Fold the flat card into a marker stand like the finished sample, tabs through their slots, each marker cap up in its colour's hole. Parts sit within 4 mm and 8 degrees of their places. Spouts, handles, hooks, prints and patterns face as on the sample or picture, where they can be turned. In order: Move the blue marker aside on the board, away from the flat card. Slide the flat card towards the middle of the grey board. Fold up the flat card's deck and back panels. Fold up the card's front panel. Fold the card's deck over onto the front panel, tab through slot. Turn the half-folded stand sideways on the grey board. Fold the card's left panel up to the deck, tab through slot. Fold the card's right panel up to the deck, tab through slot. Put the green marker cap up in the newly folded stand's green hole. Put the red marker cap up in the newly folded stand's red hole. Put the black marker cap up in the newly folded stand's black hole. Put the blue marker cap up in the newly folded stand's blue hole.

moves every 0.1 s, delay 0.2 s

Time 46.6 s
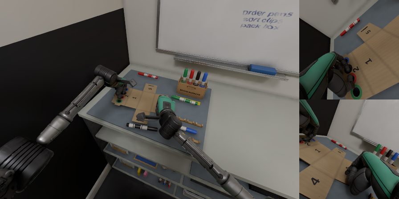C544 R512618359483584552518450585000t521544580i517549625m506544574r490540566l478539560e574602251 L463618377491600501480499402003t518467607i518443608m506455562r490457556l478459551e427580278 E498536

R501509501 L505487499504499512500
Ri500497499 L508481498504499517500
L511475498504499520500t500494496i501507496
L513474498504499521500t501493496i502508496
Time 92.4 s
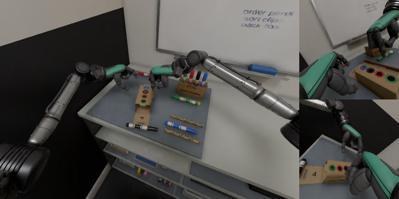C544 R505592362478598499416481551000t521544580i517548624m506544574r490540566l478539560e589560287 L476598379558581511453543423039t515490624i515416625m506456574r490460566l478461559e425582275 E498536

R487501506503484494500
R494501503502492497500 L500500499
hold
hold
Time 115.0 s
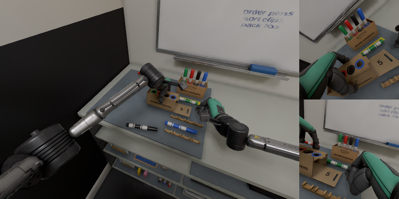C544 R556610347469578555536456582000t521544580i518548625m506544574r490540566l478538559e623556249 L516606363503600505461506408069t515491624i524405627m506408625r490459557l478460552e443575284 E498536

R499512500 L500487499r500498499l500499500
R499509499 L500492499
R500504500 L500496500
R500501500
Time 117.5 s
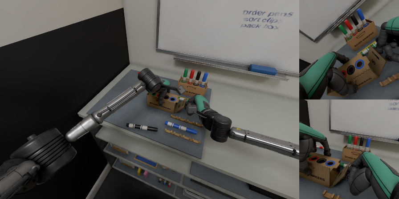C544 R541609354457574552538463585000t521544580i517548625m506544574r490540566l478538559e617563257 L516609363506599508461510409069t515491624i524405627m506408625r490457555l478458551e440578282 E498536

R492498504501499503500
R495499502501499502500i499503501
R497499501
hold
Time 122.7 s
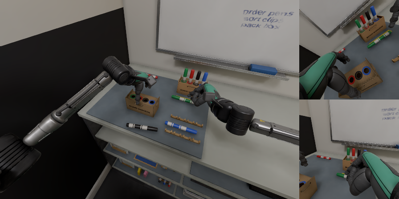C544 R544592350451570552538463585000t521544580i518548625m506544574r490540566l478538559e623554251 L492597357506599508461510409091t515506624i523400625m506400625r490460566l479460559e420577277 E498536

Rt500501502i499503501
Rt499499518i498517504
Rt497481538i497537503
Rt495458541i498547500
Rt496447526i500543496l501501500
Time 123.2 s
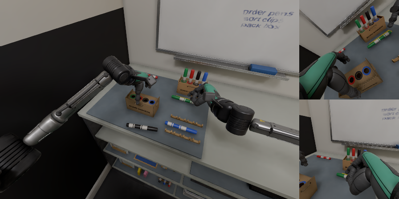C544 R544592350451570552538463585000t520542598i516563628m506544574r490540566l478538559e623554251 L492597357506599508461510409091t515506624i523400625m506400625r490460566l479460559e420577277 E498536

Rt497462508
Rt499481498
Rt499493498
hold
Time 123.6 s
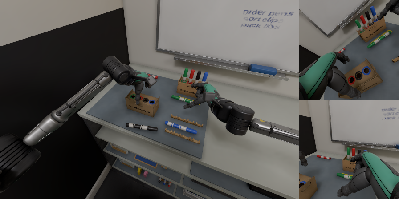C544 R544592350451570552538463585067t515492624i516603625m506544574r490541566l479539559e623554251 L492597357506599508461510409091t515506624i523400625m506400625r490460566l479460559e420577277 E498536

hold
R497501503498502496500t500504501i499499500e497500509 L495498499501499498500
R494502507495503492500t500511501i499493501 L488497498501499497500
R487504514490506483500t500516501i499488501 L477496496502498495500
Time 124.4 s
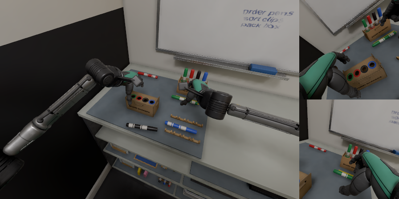C544 R539595356477588542537468587048t515504624i515591626m506544574r490541566l479539559e615558264 L482594356514598513465517408091t515506624i523400625m506400625r490460566l479460559e412578272 E498536

R475513525480512467500t500512500i500489500 L450491492505495490500e462492463
R480513524483511470500t500510500i500488500 L454492493504495490500
R485515523485509475500t500502500i500491500 L462494494504496492500
R493517522490506484500t501502499i501494499r500500499 L474495496503498494500
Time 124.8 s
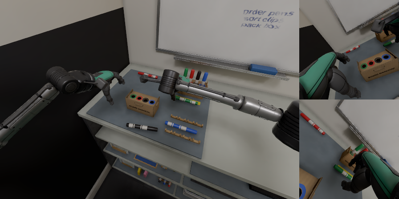C544 R531602365525596514538477589028t515519624i515580625m506544574r490541566l479539559e587559289 L462590353526594522475529408091t515506624i523400625m506400625r490460566l479460559e397577257 E498536

R499516520495503491500t500499500i500498500r500499500 L484496497501499496500
R504512515499501496500i500498500 L493498499
R504508509t500508499i500491499m500500498r500500499l500500499
Rt500501500i500499500m500500501r500501500l501500500
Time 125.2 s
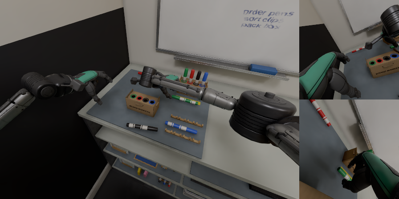C544 R529608373545589499541481589022t515521624i515573625m506544574r490540566l479539559e563558296 L452588351533591526480534408091t515506624i523400625m506400625r490460566l479460559e389574247 E498536

R501501501t500503500i500497500m500500501
Rt501509498i501491498m500500499r500500498l500500499
Rt500502500i500497500m500500499r500499500l500499500
Rt500498501i500502501m500500501r500500501l500500501
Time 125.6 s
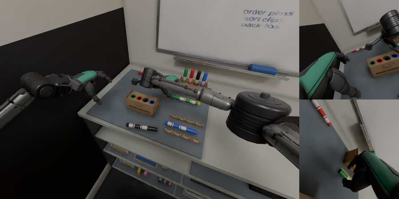C544 R530610375546589499540480589015t515526624i516568625m506544574r490541566l479539559e561559296 L452588352533591526480533408091t515506624i523400625m506400625r490460566l479460559e389574247 E498536

R501502501m500500502l500500501
R503504502m500500501
R504507504t500498500
R506509505
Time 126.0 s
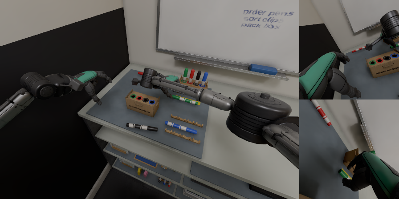C544 R530610375545589499540480589017t515525625i516569626m506543574r490540566l479539560e561559296 L452588352533591526480533408091t515506624i523400625m506400625r490460566l479460559e389574247 E498536

R505511503
R504511502i499500500
R502509501
R501505500
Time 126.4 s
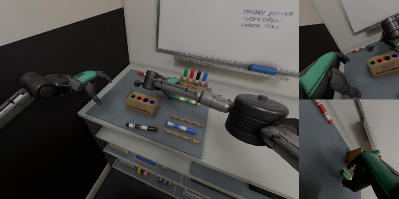C544 R532614377546589499540480589018t515524625i516569626m506543574r490540566l478539560e560560295 L452588352533591526480533408091t515506624i523400625m506400625r490460566l479460559e389574247 E498536

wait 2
R501501500
hold
Rt500502500i500495499
R501502500t500505500i500493500
hold
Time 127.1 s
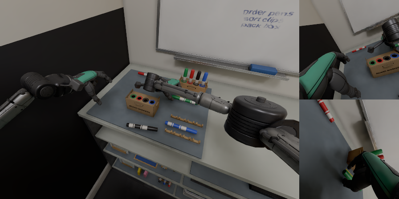C544 R533616377545589499540480589017t515524624i515570626m506543574r490540566l478539560e560561295 L452588352533591526480533408091t515506624i523400625m506400625r490460566l479460559e389574247 E498536

R501503500t501504500i500495500
Rt502504500i501494500
Rt502504500i501494500
Rt502504500i501494500
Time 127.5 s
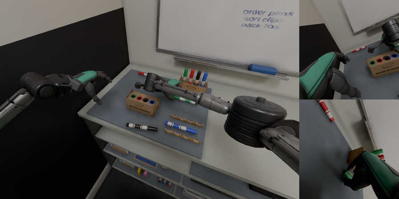C544 R533616377545589499540480589009t513529624i515562626m506543574r490540566l478539560e560561295 L452588352533591526480533408091t515506624i523400625m506400625r490460566l479460559e389574247 E498536

Rt502502500i500498499
Rt502505499i501493498r500500499
Rt503510497i502488496m500500497r500500497l501500497
Rt503515496i502485495
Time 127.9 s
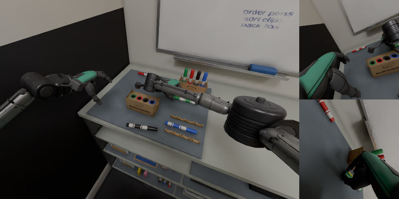C544 R533616377545589499540480589006t513530624i516559626m506543574r490540566l478539560e560561295 L452588352533591526480533408091t515506624i523400625m506400625r490460566l479460559e389574247 E498536

Rt503514496m500500497r500500497
R500499500t503515496i503485495m500500497r500500497l501500497
R500496499m500500497r500500497
R501491496m500500497r500500497
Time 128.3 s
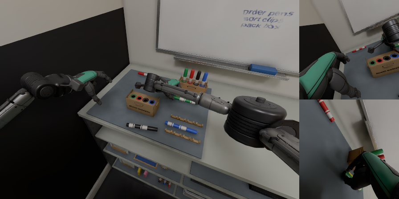C544 R533616377545589499541480589004t513531624i516557626m506544571r490540563l479539557e560561295 L452588352533591526480533408091t515506624i523400625m506400625r490460566l479460559e389574247 E498536

R501487493t502510497i501489496m500500497r500500497l500500498
R502486485t502506498i500493497m500500497l500500498e516494500 L500499499
R502486478m500500497r500501498l500501498
R500486473501500502500t502508498m500501498
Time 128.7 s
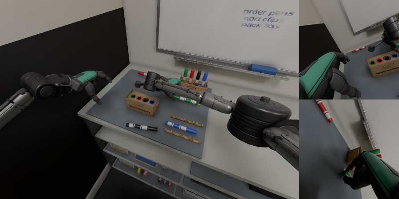C544 R533613375545589500540480589004t514531624i517557626m506544567r490540560l479539554e564560295 L452588352533591526480533408091t515506624i523400625m506400625r490460566l479460559e389574247 E498536

R496485473502500505500t501510498i501491498m500501498
R488478479504501510500t501511497i501490497m500501498r499501499l500501499
R480472486507501515500t501512497i502488496r499501498
R472466493509501519500t501513496i502486494
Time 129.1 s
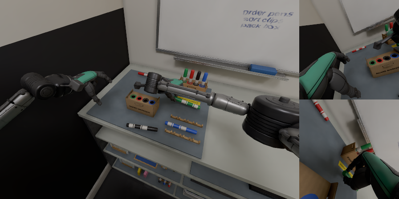C544 R532608366542591502541479589005t514531624i516557626m506545565r491541558l479540552e572560294 L452589352533591526480533408091t515506624i523400625m506400625r490460566l479460559e389574247 E498536

R468463496510501522500t501512497i502488496m500500499r500501499l500501499e505496501
R466461498511501524500t501510497i501490496r500501499e503496501
R466461499511500525500t501507498i501494498e501499500
R466461499511500525500m500500501r500501500l500500501e498501500
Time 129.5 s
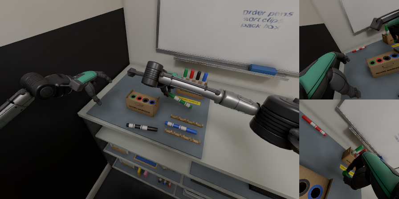C544 R521595362518598513547480586005t514531624i516557626m506545563r490542557l478541551e576559293 L452588352533591526480533408091t515506624i523400625m506400625r490460566l479460559e389574247 E498536

R466463498511501524500r500500501e496503500
R466466498512501525500m500499502e494505500
R467469498513501526500
R470477498514500528500i501492497l501499501
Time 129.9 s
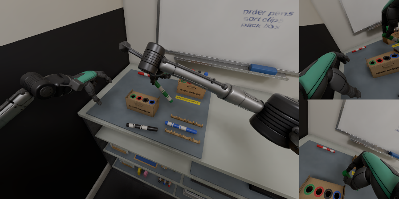C544 R503576362479593531555485582005t514531624i516558626m507545564r490542557l478542552e575560293 L452588352533591526480533408091t515506624i523400625m506400625r490460566l479460559e389574247 E498536

R473486498514500530500i501493498
R477497498514501530500t501508498i501491497
R481504498514501529500t502510498i502490497m500501499l500500499e506527483
R486509499511500523500t502511497i502488496r500501499l500501499
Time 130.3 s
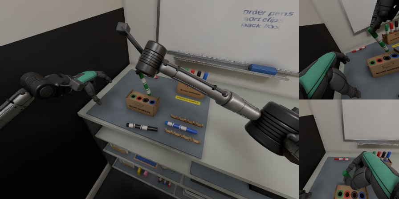C544 R490567362446569547561493579005t514531624i516558626m507544565r490542557l479541553e575568289 L452588352533591526480533408091t515506624i523400625m506400625r490460566l479460559e389574247 E498536

R491511499507500515500t502513497i502487496m500501498
R495511499504500507500t501511497i501489496r500501499l500501499
R498508500t501507498i501493498
R500504500500500501500m500500501
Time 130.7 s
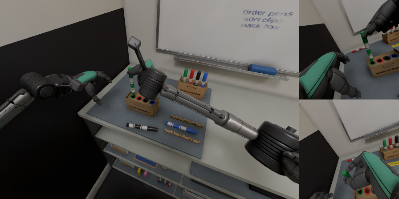C544 R484569362430546555562500578005t514531624i516557626m507545564r490543557l478542552e576575285 L452588352533591526480533408091t515506624i523400625m506400625r490460566l479460559e389574247 E498536

R501501500r500499501l501499501
Rm500499502
hold
hold
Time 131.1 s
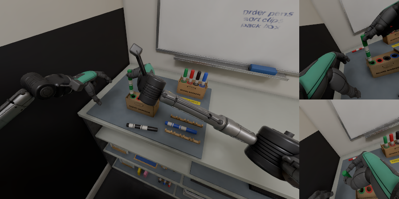C544 R483571362429543556562501578005t514531624i516557626m507545564r490543557l478542551e576577284 L452589352533591526480533408091t515506624i523400625m506400625r490460566l479460559e389574247 E498536

R502500499
R503500498
R504499498
R503499498
R502500498
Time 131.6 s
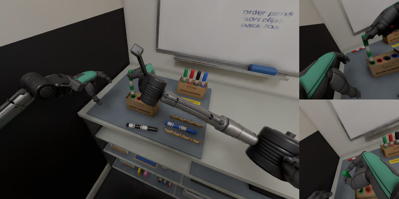C544 R484572362429543556562501578005t514531624i516557626m507544565r490542557l479541552e577577283 L452589352533591526480533408091t515506624i523400625m506400625r490460566l479460559e389574247 E498536

R501500499
hold
hold
hold
R500500500
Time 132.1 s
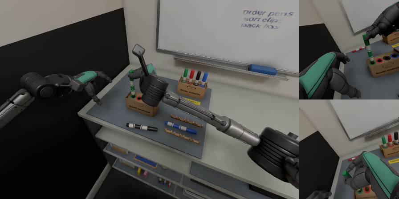C544 R485572361429543556562501578005t514531624i516557626m507544565r490542557l479541552e578577283 L452588352533591526480533408091t515506624i523400625m506400625r490460566l479460559e389574247 E498536

R500501500
R500502500
R500503500
R500504500
R500505500
R500504500
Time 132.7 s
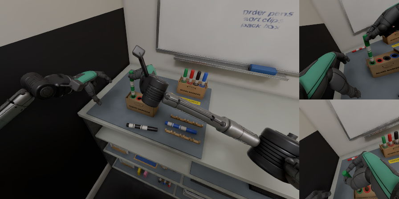C544 R485573361429543556562501578005t514531624i516557626m507544565r490542557l479541552e578578282 L452588352533591526480533408091t515506624i523400625m506400625r490460566l479460559e389574247 E498536

R500503499
hold
hold
hold
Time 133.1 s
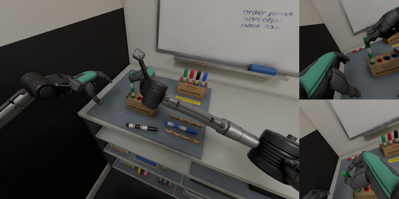C544 R485574361429543556562501578005t514531624i516557626m507544565r490542557l479541552e578578282 L452588352533591526480533408091t515506624i523400625m506400625r490460566l479460559e389574247 E498536

R500503501
R500507501500500499500
R499514501499500499500e500501500
R499519501498500499500
R499521502
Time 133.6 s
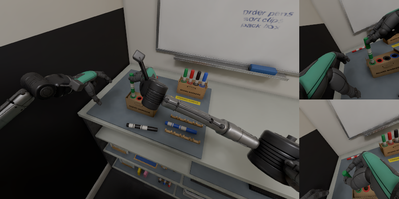C544 R485576361429544556562500578005t514531624i516557626m507544565r490542557l479541552e578579282 L452588352533591526480533408091t515506624i523400625m506400625r490460566l479460559e389574247 E498536

R499520501499500499500
R499516500499500499500
R500511500
R499507500
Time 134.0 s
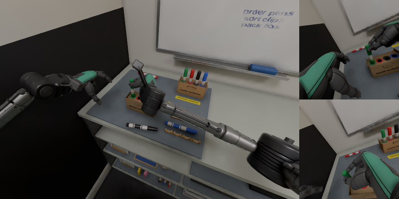C544 R485585362430546555562501578005t514531624i516557626m507544565r490542557l479541552e577581280 L452588351533591526480533408091t515506624i523400625m506400625r490460566l479460559e389574247 E498536

hold
R500501500
hold
hold
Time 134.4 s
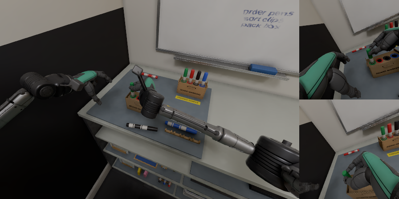C544 R484588362430546555562502578005t514531624i516557626m507544565r490542557l479541552e577581280 L452588351533591526480533408091t515506624i523400625m506400625r490460566l479460559e389574247 E498536

hold
Rt500503499i501496499
Rt500501500i500499500
Rt500499500i500501500
